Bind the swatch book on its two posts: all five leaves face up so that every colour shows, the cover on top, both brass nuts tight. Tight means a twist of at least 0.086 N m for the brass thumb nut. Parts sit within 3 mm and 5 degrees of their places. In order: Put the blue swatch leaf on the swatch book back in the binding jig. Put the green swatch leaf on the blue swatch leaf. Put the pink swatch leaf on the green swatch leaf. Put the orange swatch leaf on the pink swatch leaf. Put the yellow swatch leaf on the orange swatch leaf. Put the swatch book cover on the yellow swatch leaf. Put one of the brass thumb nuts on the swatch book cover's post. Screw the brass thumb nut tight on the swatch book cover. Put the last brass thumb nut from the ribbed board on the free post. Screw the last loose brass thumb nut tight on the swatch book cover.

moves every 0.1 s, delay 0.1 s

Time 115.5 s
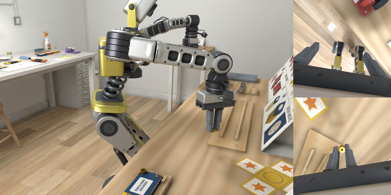C519 R549590434500600500406500466015e476522438 L561568613500600500516500401110e524524674

R463499461500498500500
R464499461500498500500
R463500462500498501500e481501508
R463501462499498501500
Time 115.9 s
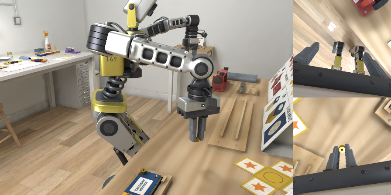C519 R532590417501600501407501463015e465520442 L561568613500600500516500401110e524524674

R464501461499498500500
R464501461500498500500
R464503463500498500500
R469508468499498501500
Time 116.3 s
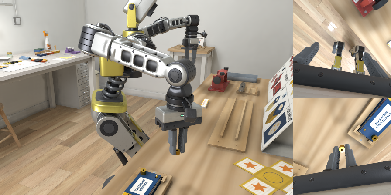C519 R516590400501600501408501460015e461522444 L561568613500600500516500401110e524524674

R475512474
R486514484499499500500
R495515494
R499510499
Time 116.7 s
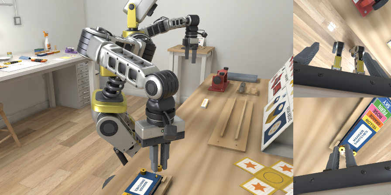C519 R507596390500600500409500458015e461525443 L561568613500600500516500401110e524524674

R500504500e499506499
Re500503499
hold
hold
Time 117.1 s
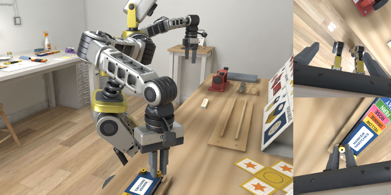C519 R507598390500600500409500458015e461526443 L561568613500600500516500401110e524524674

hold
R499502504
R497503508
R497502506
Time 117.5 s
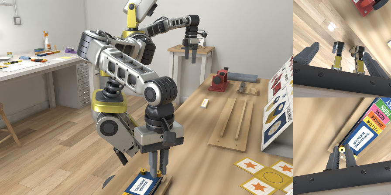C519 R507598391500600500409500458015e460525444 L561568613500600500516500401110e525524674

R499502502
R501503500
R501503500
R500503500
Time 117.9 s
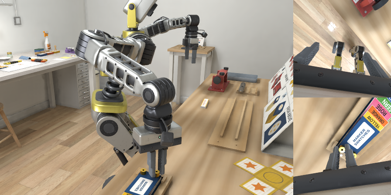C519 R507599392500600500409500458015e459526444 L561568613500600500516500401110e525524674

hold
R500502500
hold
hold
R500502500501524500500
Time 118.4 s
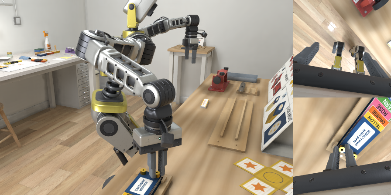C519 R506599392500600499409500459015e459526444 L561568613500600500516500401110e524524674

R500502500501548500500e502496500
R500502500500556500500
R500502500500556500500
R500502500500557500500e503493500
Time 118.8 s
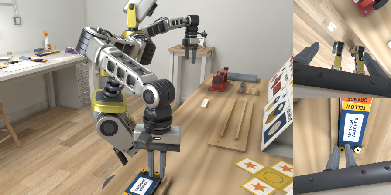C519 R506600392500600500406500534015e461523444 L561569613500600500516500401110e524524674

R500502500500558500500
R500502500500557500500
R500502500500557500500
R500502500500557500500e505493500
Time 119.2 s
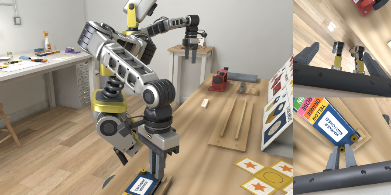C519 R506600392500600500464500593015e463519444 L561569613500600500516500401110e525524674

R500502500500557500500
R500501500500557500500
R500501500500558500500
R500501500500558500500e507491500
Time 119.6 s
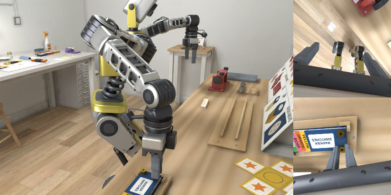C519 R506600392500600500548500588015e466514444 L561568613500600500516500401110e524524674

R500501500500557500500
R500501500500556500500
R500501500500556500500
R500501500500556500500
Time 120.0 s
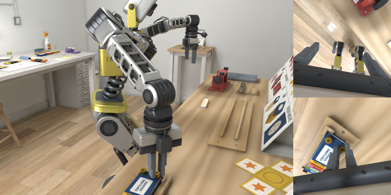C519 R506600392500600500598500521015e470510444 L561568613500600500516500401110e525524674

R500501500500556500500
R500501500500557500500e512491500
R500501500500557500500
R500501500500556500500
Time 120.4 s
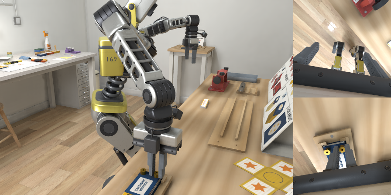C519 R506600392500600500580500439015e476505444 L561568613500600500516500401110e525524674

R500501500500556500500
R500501500500557500500
R500501500500557500500e516493501
R500501500501556500500
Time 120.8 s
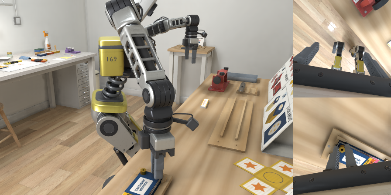C519 R506600392500600500506500400015e484501445 L561569613500600500516500401110e525524674

R500501500501552500500
R500501500500532500500
R500501500500511500500
hold
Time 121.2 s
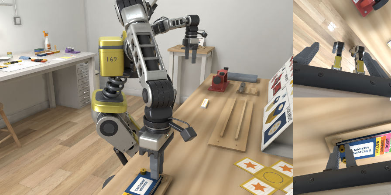C519 R506600392500600500457500410015e489499445 L561568613500600500516500401110e524524674

hold
R500501500500499500514
R500501500500499500507
hold
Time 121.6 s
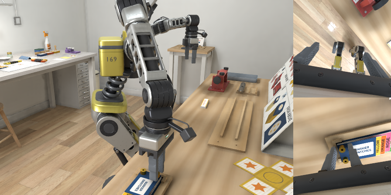C519 R506600392500600500457500410025e489499445 L561568613500600500516500401110e524524674

R500500500500500500500
R500500500500488500500
R500500500500465500500
R500499500500450500500e481507499
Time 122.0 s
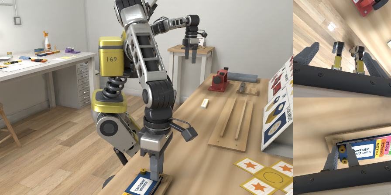C519 R506600392500600500480500402022e487500445 L561568613500600500516500401110e524524674

R500499500500446500500
R500500500500445500500
R500500499499445500500
R500500499499445500500e482510499
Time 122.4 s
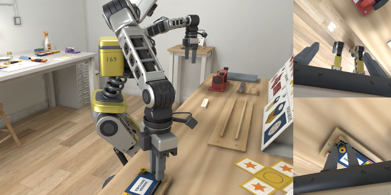C519 R507600392500600500559500419022e479503444 L561568613500600500516500401110e524524674

R500500500500445500500
R500500500500445500500
R499500500500445500500
R500500501500445500500
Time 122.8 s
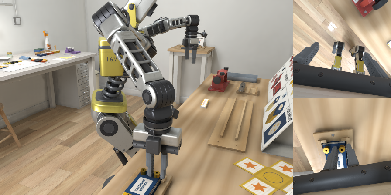C519 R506600392500600500600500490022e472508444 L561568613500600500516500401110e525524674

R500500500500445500500e487512500
R500500500500445500500
R500500500500445500500
R500500500500445500500
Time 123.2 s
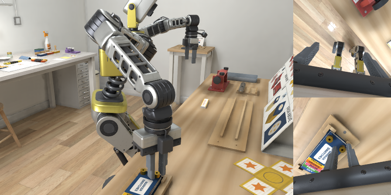C519 R506600392500600500574500567022e467513444 L561568613500600500516500401110e524524674

R500500500500445500500e490512500
R500500500500446500500
R501500500500446500500
R501500500500445500500
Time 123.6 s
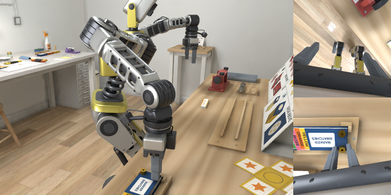C519 R506600392500600500500500600022e464518444 L561568613500600500516500401110e524524674

R500500500500445500500e493512500
R499500500500445500500
R500500500500445500500
R500500500500452500500
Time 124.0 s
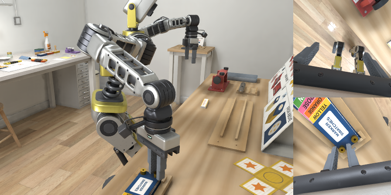C519 R506600392500600500426500567022e461522444 L561568613500600500516500401110e524524674

R500501500500466500500
R500500500500481500485
R501500500500492500500
hold
